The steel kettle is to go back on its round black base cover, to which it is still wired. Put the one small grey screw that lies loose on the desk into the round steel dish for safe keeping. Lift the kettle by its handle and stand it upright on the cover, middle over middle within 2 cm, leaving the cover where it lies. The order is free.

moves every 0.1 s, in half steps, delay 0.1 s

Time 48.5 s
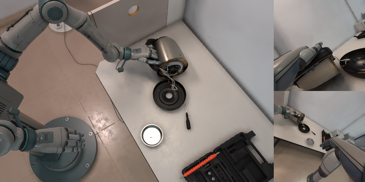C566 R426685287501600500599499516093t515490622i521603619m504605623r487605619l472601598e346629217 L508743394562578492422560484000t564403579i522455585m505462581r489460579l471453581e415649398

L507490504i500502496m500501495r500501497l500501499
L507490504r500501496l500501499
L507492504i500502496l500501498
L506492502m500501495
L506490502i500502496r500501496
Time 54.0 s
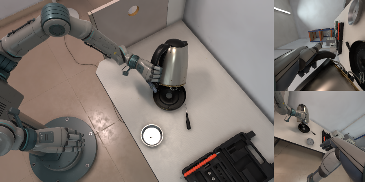C566 R427685287501600500599499516093t515490622i521603619m504605623r487605619l472601598e345629217 L516728365592539501480544587000t566404579i521466572m505472560r489473559l472461571e421647382

L482528472530520486500
L483526473530522486500
L483522476531520484500
L483516476533520485500
L481516476533520485500
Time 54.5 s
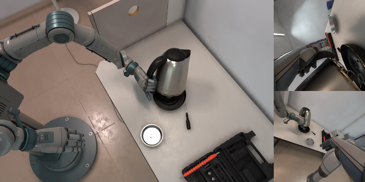C566 R427685287501600500599499516093t515490622i521603619m504605623r487605619l472601598e345629217 L512735357596527493502520598000t566404578i521466571m505472560r489473559l472461571e424651377

L484514479530520486500
L486514483529518487500
L487512487524516489500
L490508490518512491500
L495502493511506493500
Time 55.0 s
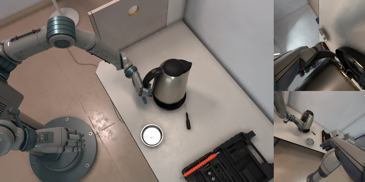C566 R427685287501600500599499516093t515490622i521603619m504605623r487605619l472601598e345629217 L508739352596520483519495598000t567405578i521466571m505472560r489473559l472461571e425652373

L497498497505502497500
hold
L497496500503500497500
hold
hold
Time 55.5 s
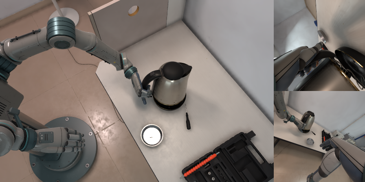C566 R427685287501600500599499516093t515490622i521603619m504605623r487605619l472601598e345629217 L508740351596519482520491597000t567405578i521466570m505472560r489473559l472461571e425652372

hold
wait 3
L498494499
hold
hold
hold
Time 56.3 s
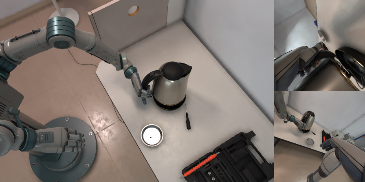C566 R427685287501600500599499516093t515490622i521603619m504605623r487605619l472601598e345629217 L508739351597519482520491598000t567405578i521466570m505472560r489473559l472461571e425652372

L498504499503500497500
L500512497507500495500
L501520496509500495500
L501524493509502495500
L499526494508500496500
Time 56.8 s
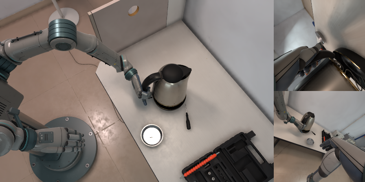C566 R427685287501600500599499516093t515490622i521603619m504605623r487605619l472601598e345629217 L508743350597518482520487597000t567405578i521466570m505472560r489473560l472461571e426654371

L498522499
L497518500
L497514500
L498508499
L500504500
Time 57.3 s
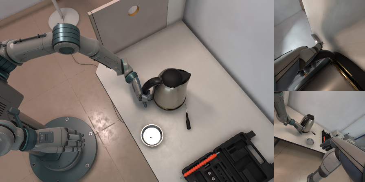C566 R427685287501600500599499516093t515490622i521603619m504605623r487605619l472601598e345629217 L508749350597517483520485597000t567405578i521466570m505472561r489473560l472461571e427659371

hold
hold
L497498500500500500500m500499496r500500497
Li500497507m500497512r500497511l500497505
L498496499i501484523m500480538r500482534l499490514
L495496496i501470530m500460548r499464543l498484520
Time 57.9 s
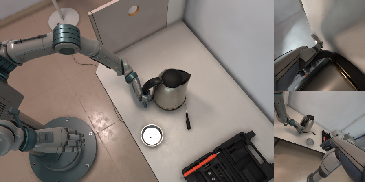C566 R426685287501600500599499516093t515490622i521603619m504605623r487605619l472601598e345629217 L508749350597518483520485597000t567405579i521465572m505472563r489473562l472460571e427659371

L494500495i504470526m500464535r497464534l498486514
L495502493i503481513m500471517r498479514
L495502491i499488506m500488505r500489505l499492504
L493502489m500494502r500495502
L495500491i499497501
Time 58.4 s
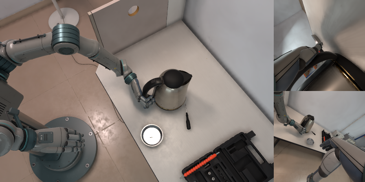C566 R426685287501600500599499516093t515490622i521603619m504605623r487605619l472601598e345629217 L507749348597517483520485597000t565404580i523433605m505429611r488436605l470443591e427658370

L495500491
L496500489
L498500490
L492496494
L484490495
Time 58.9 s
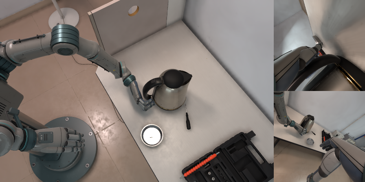C566 R426685287501600500599499516093t515490622i521603619m504605623r487605619l472601598e345629217 L506749346597517483520484597000t565404580i522430606m505427612r488432607l469439593e427658369

L471482494
L459474493
L449464492
L445454494
L446440500
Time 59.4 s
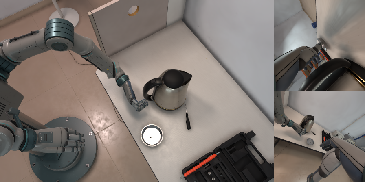C566 R426685287501600500599499516093t515490622i521603619m504605623r487605619l472601598e345629217 L497743344597517483520485597000t565404580i522430606m505427612r488432607l469439593e424649369

L447426505e455424517
L451426509e452428515
L457434509498502499500e454440506
L471454504
L483472502
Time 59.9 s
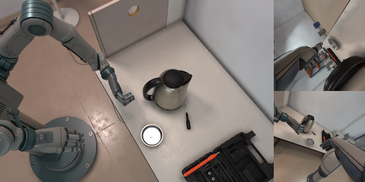C566 R426685287501600500599499516093t515490622i521603619m504605623r487605619l472601598e346629217 L483726345597517483520485597000t565404580i522430606m505427612r488432607l469439593e413631371

hold
L499498502
hold
hold
hold
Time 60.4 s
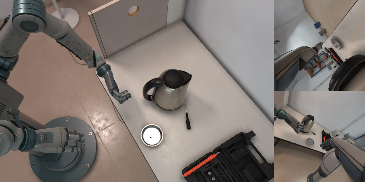C566 R426685287501600500599499516093t515490622i521603619m504605623r487605619l472601598e345629217 L481722346597517482521485597000t565404580i522430606m505427612r488432607l469439593e410627371

hold
hold
L503502500
hold
hold
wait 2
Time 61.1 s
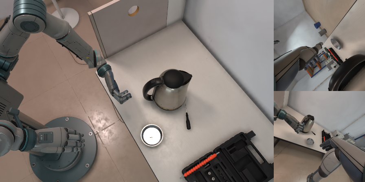C566 R426685287501600500599499516093t515490622i521603619m504605623r487605619l472601598e345629217 L481722346597517482521485597000t565404580i522430606m505427612r488432607l469439593e410628371

hold
hold
hold
hold
hold
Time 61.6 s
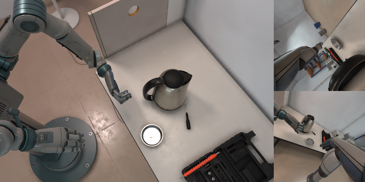C566 R426685287501600500599499516093t515490622i521603619m504605623r487605619l472601598e345629217 L481722346597517482521485597000t565404580i522430606m505427612r488432607l469439593e410628371

done
